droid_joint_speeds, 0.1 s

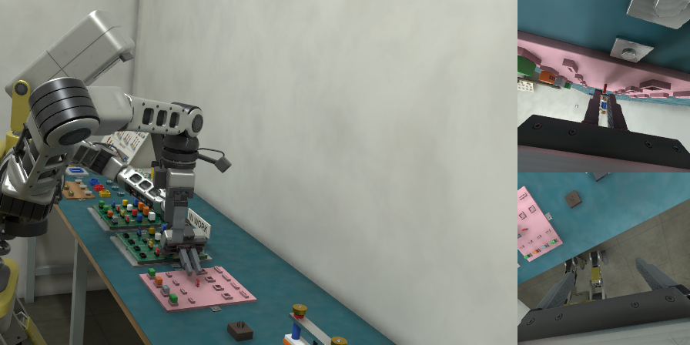R joints -14 131 34 123 -49 81 -133, 321 -243 283, 0 0 -100, 0 -100 0, 110. L joints 56 58 -83 102 -53 30 -72, 441 102 41, 20 -84 -50, 97 23 -1, 14. Torso joints 379. Base. Camera 133 -1406 695, 28 93 -24, 96 -26 12

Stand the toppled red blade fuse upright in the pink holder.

[-0.01, 0.00, 0.00, -0.01, 0.00, 0.00, -0.01, 0.00, 0.02, -0.14, -0.05, -0.07, -0.07, -0.07, 0.07, 0.87, -0.001, 0.000, 0.000, 0.00]
